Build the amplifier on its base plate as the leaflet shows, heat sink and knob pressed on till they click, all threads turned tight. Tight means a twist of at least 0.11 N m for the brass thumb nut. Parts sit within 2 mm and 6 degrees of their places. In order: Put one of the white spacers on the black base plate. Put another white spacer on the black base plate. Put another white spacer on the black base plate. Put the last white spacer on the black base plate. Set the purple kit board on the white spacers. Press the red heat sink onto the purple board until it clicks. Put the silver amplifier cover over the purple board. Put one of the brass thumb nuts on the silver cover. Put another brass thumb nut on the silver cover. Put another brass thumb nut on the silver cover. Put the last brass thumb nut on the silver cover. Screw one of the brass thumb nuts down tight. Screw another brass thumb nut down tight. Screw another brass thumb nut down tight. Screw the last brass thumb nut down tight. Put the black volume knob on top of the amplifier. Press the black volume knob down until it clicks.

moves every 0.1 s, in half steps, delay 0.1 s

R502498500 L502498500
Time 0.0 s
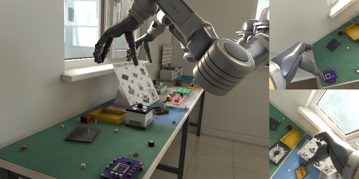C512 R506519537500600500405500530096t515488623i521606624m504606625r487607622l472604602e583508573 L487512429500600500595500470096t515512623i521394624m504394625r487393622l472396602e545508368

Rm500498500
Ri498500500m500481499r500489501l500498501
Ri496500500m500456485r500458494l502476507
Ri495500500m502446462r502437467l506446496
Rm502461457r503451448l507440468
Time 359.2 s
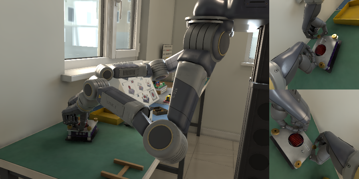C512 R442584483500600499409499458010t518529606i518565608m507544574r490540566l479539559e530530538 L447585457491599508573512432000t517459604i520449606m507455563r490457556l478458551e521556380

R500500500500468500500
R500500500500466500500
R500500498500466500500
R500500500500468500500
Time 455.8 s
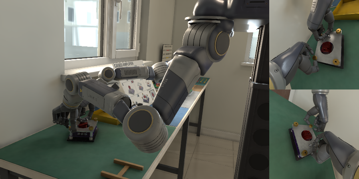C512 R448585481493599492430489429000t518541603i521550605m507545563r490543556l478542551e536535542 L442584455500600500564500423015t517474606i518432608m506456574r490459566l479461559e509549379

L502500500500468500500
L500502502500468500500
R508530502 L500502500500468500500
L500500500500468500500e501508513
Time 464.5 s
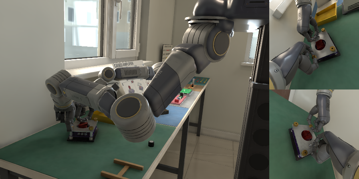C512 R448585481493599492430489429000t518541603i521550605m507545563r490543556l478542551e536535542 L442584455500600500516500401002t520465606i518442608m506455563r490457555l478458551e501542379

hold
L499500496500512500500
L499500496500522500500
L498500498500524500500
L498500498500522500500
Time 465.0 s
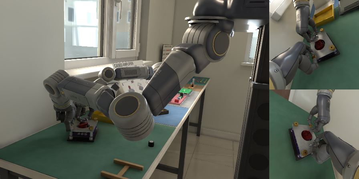C512 R448585481493599492430489429000t518541603i521550605m507545563r490543556l478542551e536535542 L442584455500600501506501400002t519465606i518442608m506455563r490457555l478458551e498540381

L499500496500516500500
L501500496t499482489i504520486
hold
hold
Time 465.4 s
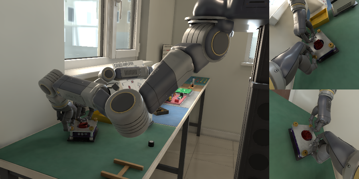C512 R448585480493599492430489429000t517542603i521550605m507545563r490543556l478542551e536535542 L441584455500600501498501400000t514463605i519444608m506455563r489457555l478458550e497540381

L503502496t502488493i503516490
L501498494t504502501i500500499m500501502r500501502l501501502
L501494494t503511505i498487505m500501503
Lt503512505i498487505m500500502
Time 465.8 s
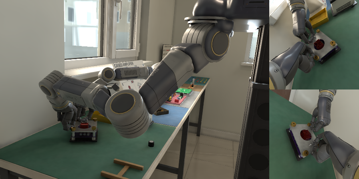C512 R448585479493599492431490429000t517544602i521550605m507545563r490543556l478542551e535535542 L442585454500600500498500400000t511455601i520453603m506456564r490458557l478459552e498540381

Lt503516504i497483503m500499503r500501504l501502502
Lt503510502i498490501m500500506l501503503
R504530509 Lt503506501m500500506l500501505
Lm500501505r500500502l500500504
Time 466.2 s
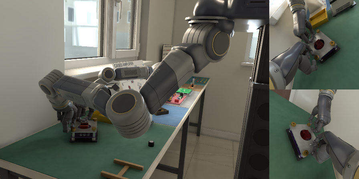C512 R448585479493599492431489429000t517543602i521550605m507545563r490543556l478542551e535535542 L442584454500600501498501400011t515471606i518435607m506456570r490459561l479461555e498540381

L502500502i500499500r500500502
Lm500500502r500500502l501500502
L500500502r500500502
Lr500500502
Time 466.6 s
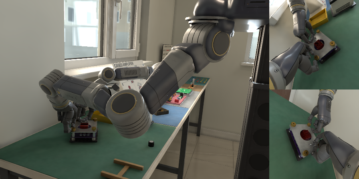C512 R448585479493599492431489429000t517543602i521550605m507545563r490543556l478542551e535535542 L442584454500600501498501400012t517472607i517434608m506456574r490459564l479461559e498540381

Lr500500502l500500501
hold
Lr500501501
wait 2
L502502502
hold
L500500502
L500500502
hold
L502500498
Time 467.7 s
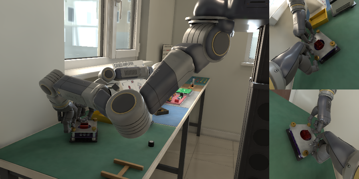C512 R448585479493599492431489429000t517542603i521550605m507545563r490543556l478542551e535535542 L442584454500600501498501400012t517472607i517434608m506456574r490460566l479461560e498540381

L505500495
L510500492498496500500
L511500494498492500500
L509500498498484500500
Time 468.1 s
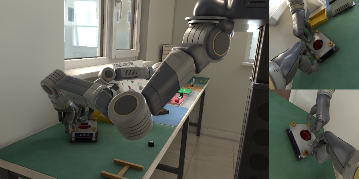C512 R448585479493599491431489429000t517542603i521550605m507545563r490543556l478542551e535535542 L444584453500600500501500400012t517472607i517434608m506456574r490460566l479461560e500541379

L506500499498472500500e520508484
L504500501500466500500
L502500500500464500500
L500500502500464500500
